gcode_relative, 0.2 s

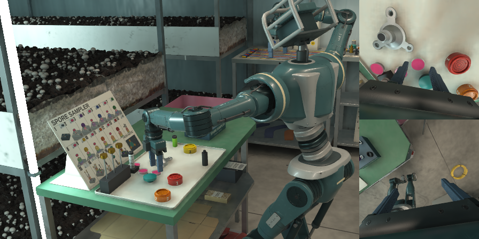R 354 -325 1207, 0 0 -100, 0 -100 0, 110. L 361 485 901, 0 0 -100, -97 26 0, 54. Base. Camera -866 1485 1653, 69 -64 -34, -69 -72 -6

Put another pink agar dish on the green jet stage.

T2 G91 G1 X0.8 Y0.0 Z-2.7
